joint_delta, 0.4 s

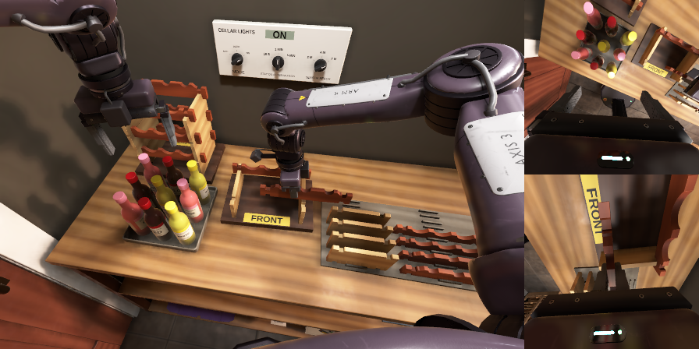R joints 99 25 -122 84 -73 9 -103, 516 -195 151, -6 -17 -98, 94 -33 0, 11. L joints 135 21 -128 88 -72 41 150, 531 143 392, 0 0 -100, 0 -100 0, 110. Torso joints 819. Base. Head -12 50. Camera 133 -17 725, 62 -13 -77, -21 -98 0

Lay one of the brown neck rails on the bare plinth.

R463343520363485537520489 L501500500501500500500500 B500500500 E501500
